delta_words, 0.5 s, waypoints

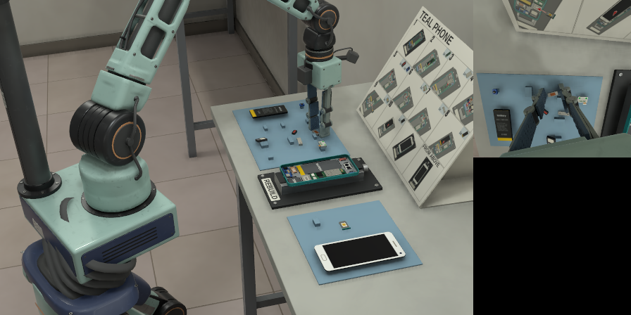R 157 840 1430, 1 100 1, 49 0 -87, 32. Base. Camera 862, -3 54 84, 100 5 0

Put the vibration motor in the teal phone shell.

R left 1 up 10 near 3 cw 1 close 12 B500500500
